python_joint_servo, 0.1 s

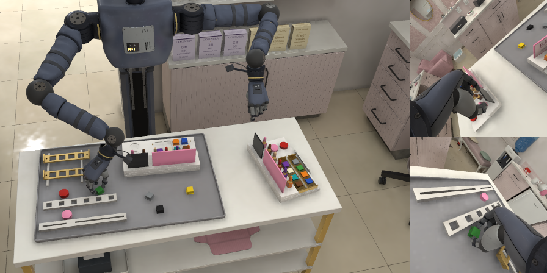R joints 74 33 -100 88 -135 90 -57, 580 -226 26, -1 1 -100, 52 -85 -1, 13, tips 15 28 125, 16 68 125, 6 43 74, -10 40 66, -22 39 60. L joints 89 92 -92 122 70 -54 31, 460 390 198, 1 0 -100, -100 10 -1, 21, tips 15 -22 124, 15 -72 125, 6 -44 74, -10 -40 66, -21 -39 60. Torso joints 757. Base. Camera 1764 -155 1468, -68 19 -71, 22 97 5
right.servo_j([1.295, 0.570, -1.748, 1.542, -2.359, 1.577, -0.997])
right.gripper.move(0.013)
right.move_thumb(0.015, 0.028, 0.125)
right.move_index(0.016, 0.068, 0.125)
right.move_middle(0.006, 0.043, 0.074)
right.move_ring(-0.010, 0.040, 0.066)
right.move_little(-0.022, 0.039, 0.060)
left.servo_j([1.554, 1.602, -1.607, 2.135, 1.223, -0.946, 0.544])
left.gripper.move(0.021)
left.move_thumb(0.015, -0.022, 0.124)
left.move_index(0.015, -0.072, 0.125)
left.move_middle(0.006, -0.044, 0.074)
left.move_ring(-0.010, -0.040, 0.066)
left.move_little(-0.021, -0.039, 0.060)
torso.move(0.757)
base.move(0.000, 0.000, 0.000)

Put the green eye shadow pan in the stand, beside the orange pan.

right.servo_j([1.294, 0.570, -1.748, 1.541, -2.360, 1.575, -0.997])
right.gripper.move(0.000)
right.move_thumb(0.015, 0.034, 0.125)
right.move_index(0.016, 0.062, 0.125)
right.move_ring(-0.010, 0.040, 0.067)
right.move_little(-0.021, 0.039, 0.059)
left.move_index(0.015, -0.071, 0.125)
left.move_ring(-0.010, -0.040, 0.065)
